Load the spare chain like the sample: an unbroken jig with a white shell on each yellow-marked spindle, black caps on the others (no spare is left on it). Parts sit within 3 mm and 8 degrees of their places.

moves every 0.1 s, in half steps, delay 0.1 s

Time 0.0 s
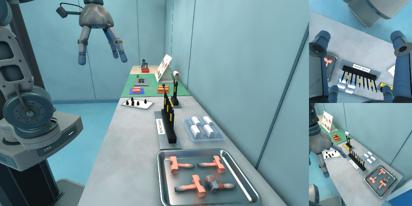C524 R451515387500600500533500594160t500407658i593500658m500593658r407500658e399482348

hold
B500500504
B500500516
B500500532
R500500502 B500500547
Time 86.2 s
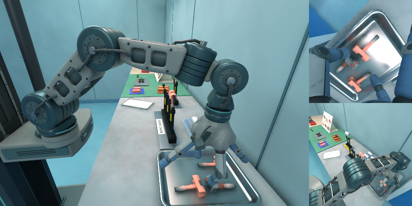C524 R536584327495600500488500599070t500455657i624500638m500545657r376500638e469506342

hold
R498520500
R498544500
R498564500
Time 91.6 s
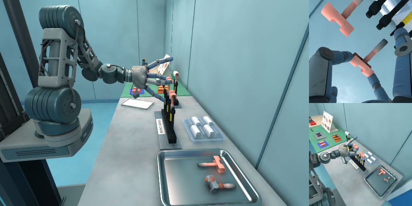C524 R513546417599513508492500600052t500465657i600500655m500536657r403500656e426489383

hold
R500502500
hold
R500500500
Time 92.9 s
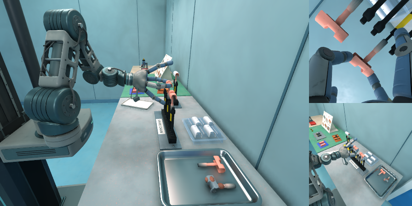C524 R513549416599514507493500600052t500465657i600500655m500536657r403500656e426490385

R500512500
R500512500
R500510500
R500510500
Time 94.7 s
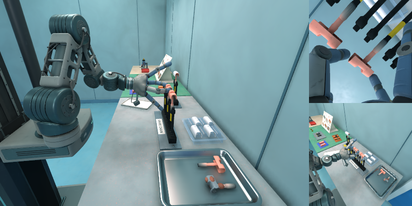C524 R513554416599514507493500600066t500457657i616500645m500543657r386500646e427493389

Rr493500494
Ri504500496r496500496
hold
hold
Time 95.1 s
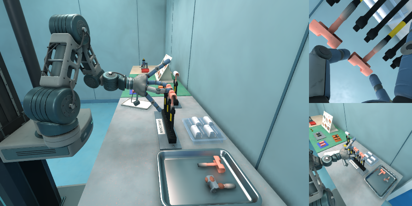C524 R513554416599514507493500600067t500457657i623500639m500543657r377500639e427493389

Ri501500499
hold
hold
hold
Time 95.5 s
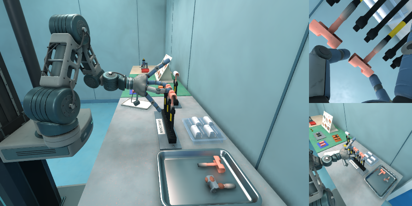C524 R513554416599514507493500600067t500457657i624500638m500543657r376500638e427493389

hold
hold
hold
hold
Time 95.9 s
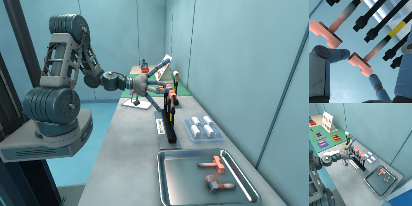C524 R513554416599514507493500600067t500457657i624500638m500543657r376500638e427493389

hold
hold
hold
hold
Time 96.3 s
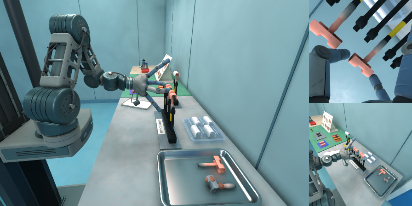C524 R513554416599514507493500600067t500457657i624500638m500543657r376500638e427493389

hold
hold
hold
hold
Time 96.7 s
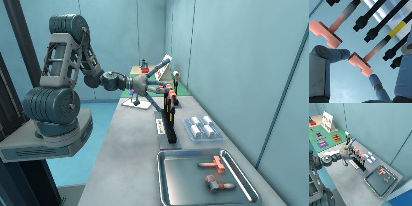C524 R513554416599514507493500600067t500457657i624500638m500543657r376500638e427493389

hold
R482498499t500498501m500502500
R464494496
R452490494
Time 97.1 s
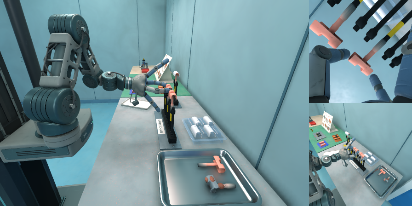C524 R511553416599514508492500600068t500456657i624500638m500544657r376500638e426493389

R455486493e479482491
R475478480499500504500
R504470460498502512500
R533470430498504526500e499454356
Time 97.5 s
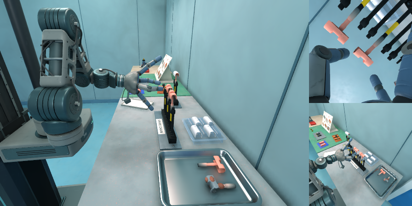C524 R504550413598516508492500600070t500455658i624500638m500545657r376500638e421489385

R556476414499502542500e478462320
R570478404502502553500e456478335
R576480407501500557500
R579488409501498559500
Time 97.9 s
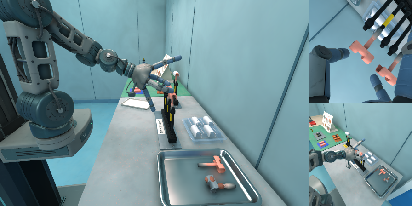C524 R516547395589546504496499600070t500455658i624500638m500545657r376500638e418482354

R581494410501498559500
R584506406500500561500
R586516406500502561500
R586528408498502561500
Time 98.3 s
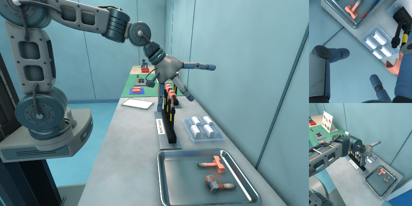C524 R532547376561579504496497600070t500455658i624500638m500545657r376500638e422482352

R581538410498502561500
R576550417497504556500
R571558426498504552500
R556562442497504544500
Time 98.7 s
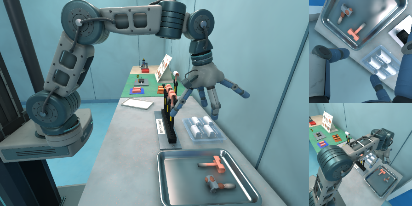C524 R548557359523597502498498600070t500455658i624500638m500545657r376500638e456492355

R541564456497504534500
R533560469498504526500
R526566476499502520500
R521578483498502512500
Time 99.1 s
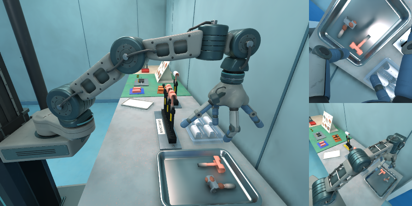C524 R555570350498600500500500600070t500455658i624500638m500545657r376500638e483511357

R514572488
R506554489500502500500
R504530501
R501512506
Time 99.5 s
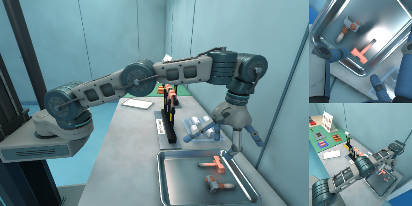C524 R557584348494600500501500600070t500455658i624500638m500545657r376500638e490526354

R500502498
hold
hold
hold
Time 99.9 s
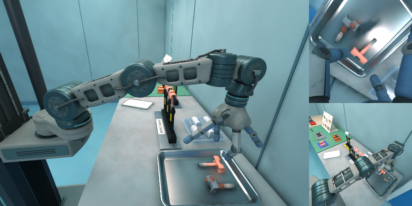C524 R557585348494600500501500600070t500455658i624500638m500545657r376500638e490527353

hold
hold
R500498498
hold
hold
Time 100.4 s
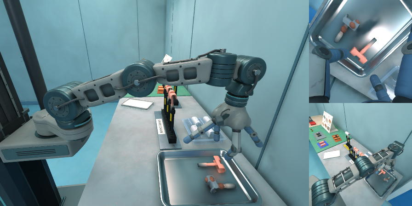C524 R557584348494600500501500600070t500455658i624500638m500545657r376500638e490526354

hold
R504522501
R510544502500502500500
R510564502
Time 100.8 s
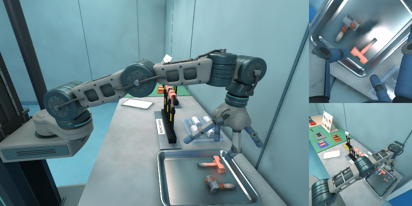C524 R558585348494600500501500600070t500455658i624500638m500545657r376500638e490528353

R508566503
R502560500
R500546500
R498526500
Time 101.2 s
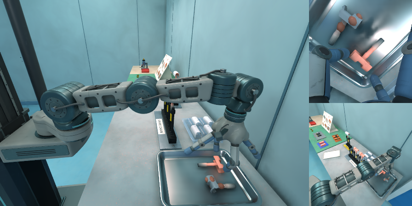C524 R559599348494600500502500600070t500455658i624500638m500545657r376500638e492540352

hold
hold
hold
Rt500506500m500495500
hold
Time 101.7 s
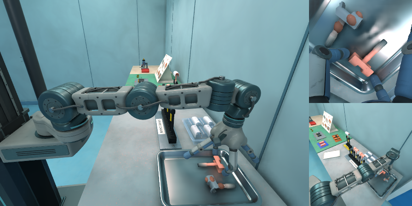C524 R559602348494600500502500600070t500455658i624500638m500545657r376500638e491543351

Rt500506500m500495500
Rt500506500m500495500
Rt500506500m500495500
Rt500506500m500495500
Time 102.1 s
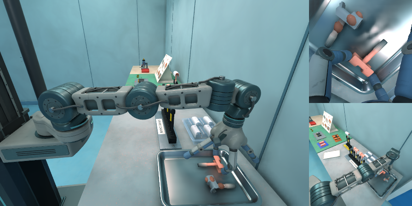C524 R559602348494600500502500600057t500463658i624500638m500539657r376500638e491543351

Rt500503499m500496499r501500501
Rt500505497i497500503m500491497r503500503
Ri493500506r506500505
Rt500507498i493500506m500490497r507500505
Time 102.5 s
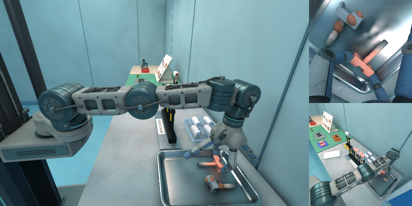C524 R559602348494600500502500600054t500465658i624500639m500538658r377500639e491543351

Ri493500505r507500505
Ri493500505r507500505
Ri493500505
Rt500508498i493500505m500488497r505500503
